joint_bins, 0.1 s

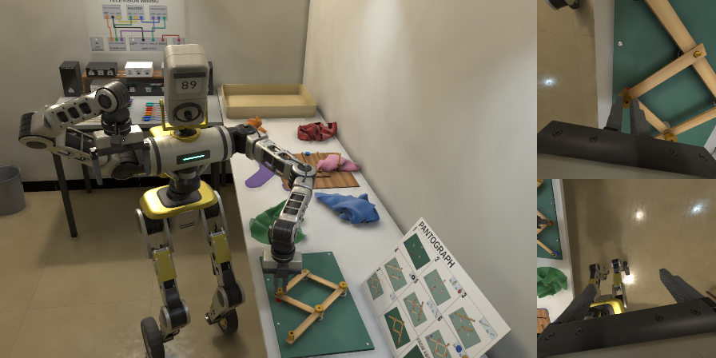R joints 157 50 -115 94 -46 115 -135, 328 -268 422, 0 0 -100, 0 -100 0, 110. L joints 84 17 -87 64 -96 88 18, 550 95 61, 1 0 -100, 47 88 0, 13. Torso joints 335. Base. Camera 1346 -440 999, -74 44 -51, 49 87 5

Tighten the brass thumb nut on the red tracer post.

128 128 128 128 128 128 128 255 129 128 127 128 129 127 83 31 128 128 128 128
